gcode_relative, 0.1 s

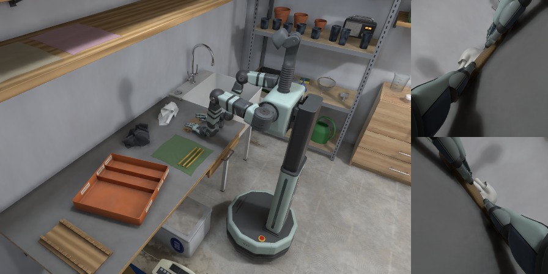R 573 -61 816, 44 9 -89, 88 18 45, 26, tips 47 87 62, 23 120 82, 3 131 81, -15 122 82. L 570 74 816, 42 -9 -90, -88 18 -43, 23, tips 47 -88 62, 22 -119 83, 4 -128 86, -15 -121 82. Base. Camera -305 1377 2039, 41 -67 -62, -84 -54 3

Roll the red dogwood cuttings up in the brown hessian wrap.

T1 G91 G1 X3.9 Y0.4 Z-0.4 A0.0 B0.0 C0.0 S23.5
T2 G91 G1 X3.9 Y0.3 Z0.0 A0.0 B0.0 C0.0 S23.8
